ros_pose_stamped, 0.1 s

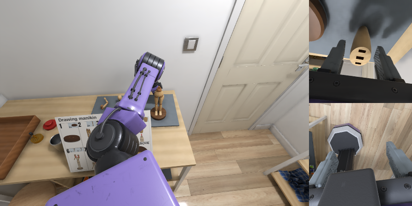R 435 -300 371, 0 0 -100, 0 -100 0, 94. L 448 658 61, 34 -16 -93, 42 91 0, 55. Base. Head 62 47. Camera 88 71 722, 32 61 -73, 88 -47 0
right_pose: {position: {x: 0.4351, y: -0.3002, z: 0.3710}, orientation: {x: 1.000, y: 0.000, z: 0.000, w: 0.000}}
right_gripper: {position: 0.0940}
left_pose: {position: {x: 0.4482, y: 0.6580, z: 0.0614}, orientation: {x: 0.212, y: 0.958, z: -0.043, w: 0.188}}
left_gripper: {position: 0.0553}
base: {forward: 0.0000, left: 0.0000, turn_left: 0.000}
head: {pan: 1.082, tilt: 0.813}

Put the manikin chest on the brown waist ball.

right_pose: {position: {x: 0.4350, y: -0.3002, z: 0.3709}, orientation: {x: 1.000, y: 0.000, z: 0.000, w: 0.000}}
left_pose: {position: {x: 0.4481, y: 0.6580, z: 0.0616}, orientation: {x: 0.212, y: 0.958, z: -0.043, w: 0.188}}
